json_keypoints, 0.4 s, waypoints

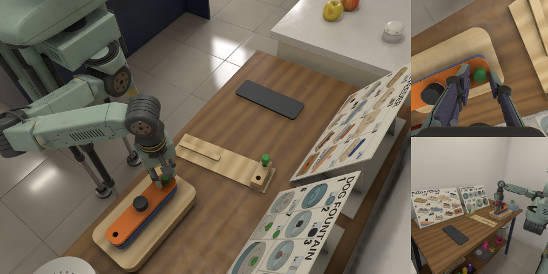R 600 -160 957, 0 0 -100, 42 91 0, 33. Base. Camera 993 -408 1689, -41 45 -80, 80 59 -8
{"arm": {"points": [600.2, -160.1, 1076.6, 589.1, -184.3, 956.6, 611.5, -136.3, 956.5]}, "base": [0.0, 0.0, 0.000]}

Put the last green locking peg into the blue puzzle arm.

{"arm": {"points": [620.4, -137.3, 1139.0, 608.7, -163.7, 1018.9, 632.7, -111.0, 1019.0]}}
